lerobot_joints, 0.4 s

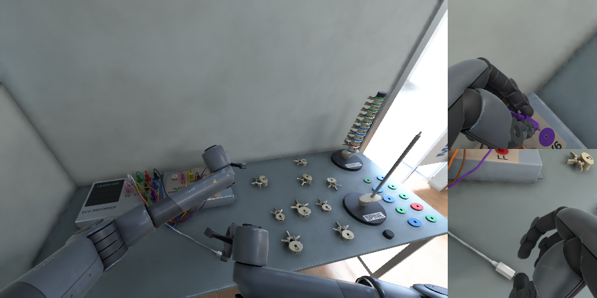R joints 28 41 -71 127 14 -84 109, 407 5 66, -14 35 -92, 93 -28 -25, 8, tips 18 29 108, 25 63 109, 6 44 75, -13 40 67. L joints 48 21 -53 76 11 -65 61, 708 24 120, 15 0 -99, -99 0 -15, 2, tips 17 -38 122, 25 -58 124, 6 -56 123, -14 -43 56. Torso joints 619. Base. Camera 137 2 668, 79 2 -61, 3 -100 0
{"right_j1.pos": 28.3, "right_j2.pos": 40.8, "right_j3.pos": -70.6, "right_j4.pos": 127.2, "right_j5.pos": 13.5, "right_j6.pos": -83.7, "right_j7.pos": 109.0, "right_grip.pos": 8, "right_thumb_x.pos": 17.6, "right_thumb_y.pos": 29.1, "right_thumb_z.pos": 107.8, "right_index_x.pos": 25.4, "right_index_y.pos": 63.4, "right_index_z.pos": 109.2, "right_middle_x.pos": 5.6, "right_middle_y.pos": 43.6, "right_middle_z.pos": 75.3, "right_ring_x.pos": -13.1, "right_ring_y.pos": 40.3, "right_ring_z.pos": 67.0, "left_j1.pos": 48.0, "left_j2.pos": 20.5, "left_j3.pos": -52.6, "left_j4.pos": 75.9, "left_j5.pos": 11.2, "left_j6.pos": -64.8, "left_j7.pos": 61.2, "left_grip.pos": 2, "left_thumb_x.pos": 17.1, "left_thumb_y.pos": -38.3, "left_thumb_z.pos": 122.2, "left_index_x.pos": 24.5, "left_index_y.pos": -58.3, "left_index_z.pos": 124.2, "left_middle_x.pos": 5.6, "left_middle_y.pos": -55.9, "left_middle_z.pos": 122.9, "left_ring_x.pos": -13.6, "left_ring_y.pos": -43.0, "left_ring_z.pos": 55.8, "t1.pos": 619.1, "forward.pos": 0.0, "left.pos": 0.0, "turn_left.pos": 0.0}

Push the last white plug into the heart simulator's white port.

{"right_j1.pos": 29.5, "right_j2.pos": 38.2, "right_j3.pos": -72.8, "right_j4.pos": 124.6, "right_j5.pos": 11.1, "right_j6.pos": -87.0, "right_j7.pos": 109.9, "right_grip.pos": 8, "right_thumb_x.pos": 17.5, "right_thumb_y.pos": 29.3, "right_thumb_z.pos": 108.2, "right_index_x.pos": 25.4, "right_index_y.pos": 63.2, "right_index_z.pos": 109.5, "right_middle_x.pos": 5.6, "right_middle_y.pos": 43.5, "right_middle_z.pos": 75.5, "right_ring_x.pos": -13.1, "right_ring_y.pos": 40.3, "right_ring_z.pos": 67.1, "left_j1.pos": 47.4, "left_j2.pos": 20.3, "left_j3.pos": -52.9, "left_j4.pos": 74.5, "left_j5.pos": 10.6, "left_j6.pos": -63.1, "left_j7.pos": 61.5, "left_grip.pos": 0, "left_thumb_x.pos": 19.2, "left_thumb_y.pos": -56.0, "left_thumb_z.pos": 115.0, "left_index_x.pos": 23.5, "left_index_y.pos": -45.4, "left_index_z.pos": 119.2, "left_middle_x.pos": 5.6, "left_middle_y.pos": -47.0, "left_middle_z.pos": 118.0, "left_ring_x.pos": -13.6, "left_ring_y.pos": -43.0, "left_ring_z.pos": 55.7, "t1.pos": 619.1, "forward.pos": -0.1, "left.pos": 0.0, "turn_left.pos": 0.0}
